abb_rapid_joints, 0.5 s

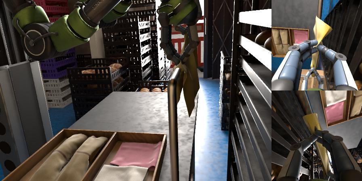R joints 3 26 98 4 -85 -166, 656 -214 374, 0 22 -97, -98 20 4, 0, tips 0 -6 147, 12 5 147, -12 5 148. L joints -32 43 80 -27 -90 -159, 655 -55 436, 0 18 -98, 100 1 0, 0, tips 0 8 144, 12 -6 145, -12 -3 146. Torso joints 836. Base. Camera 719 -800 470, -29 91 -29, 96 28 -8
T_ROB_R: MoveAbsJ [3.1,26.0,98.0,4.3,-84.9,-165.5], vmax, fine, tool0;
T_ROB_R: g_MoveTo 0.0;
T_ROB_R: Set_thumb [0.0,-5.8,146.5];
T_ROB_R: Set_index [11.5,4.6,147.1];
T_ROB_R: Set_middle [-11.5,5.3,148.1];
T_ROB_L: MoveAbsJ [-32.1,42.5,79.8,-27.3,-90.2,-159.3], vmax, fine, tool0;
T_ROB_L: g_MoveTo 0.0;
T_ROB_L: Set_thumb [0.0,8.4,143.6];
T_ROB_L: Set_index [11.5,-5.6,144.8];
T_ROB_L: Set_middle [-11.5,-2.8,145.6];
Set_torso [835.6];
Set_base [0.0,0.0,0.0];

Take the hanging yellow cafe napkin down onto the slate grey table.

T_ROB_R: MoveAbsJ [2.2,27.0,99.0,1.3,-87.1,-165.9], vmax, fine, tool0;
T_ROB_R: Set_thumb [0.0,8.2,139.5];
T_ROB_R: Set_index [11.5,-5.4,142.2];
T_ROB_R: Set_middle [-11.5,-6.7,142.1];
T_ROB_L: MoveAbsJ [-31.4,41.7,81.6,-25.4,-90.0,-158.8], vmax, fine, tool0;
T_ROB_L: Set_thumb [0.0,0.2,140.0];
T_ROB_L: Set_index [11.5,-0.3,142.5];
T_ROB_L: Set_middle [-11.5,4.6,141.8];
Set_base [0.0,0.1,0.0];
